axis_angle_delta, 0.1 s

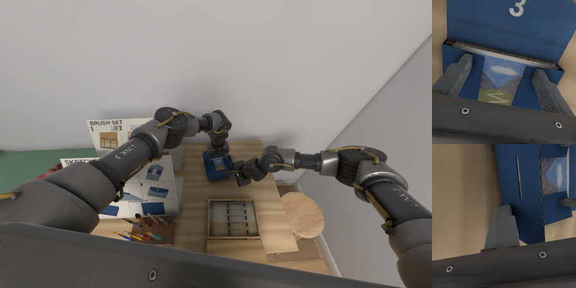R 496 -22 820, 27 40 -87, 81 40 44, 0. L 599 63 809, 1 0 -100, 37 -93 0, 83. Base. Camera 125 8 1503, 64 9 -76, 13 -99 0

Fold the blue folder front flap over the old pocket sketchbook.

right position: 2.2 0.9 0.7; rotation: 0.89 0.13 0.44 1.1
left position: -0.2 0.6 -0.9; rotation: 0.17 0.98 -0.10 0.3; gripper: 8.3
base: 0.0 0.0 0.0
